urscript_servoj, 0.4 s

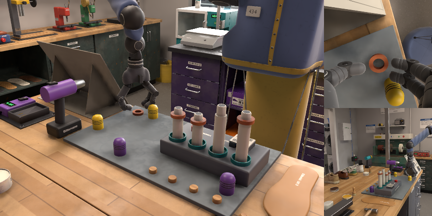R joints 110 55 -128 126 -66 -3 1, 577 -333 918, -1 0 -100, -91 41 1, 48, tips 0 -36 159, 15 35 160, -15 34 160. Torso joints 756. Base. Camera 1459 473 1428, -73 -56 -39, -61 79 0
servoj([1.9128, 0.9561, -2.2351, 2.2054, -1.1546, -0.0522, 0.0255])
rq_move(174)
set_thumb([0.000, -0.036, 0.159])
set_index([0.015, 0.035, 0.160])
set_middle([-0.015, 0.034, 0.160])
set_torso([0.756])
set_base([0.000, 0.000, 0.0000])

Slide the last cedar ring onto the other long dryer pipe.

servoj([1.8764, 0.9652, -2.2049, 2.2000, -1.1665, -0.0715, 0.0196])
set_middle([-0.015, 0.035, 0.160])
set_base([0.000, 0.000, 0.0003])
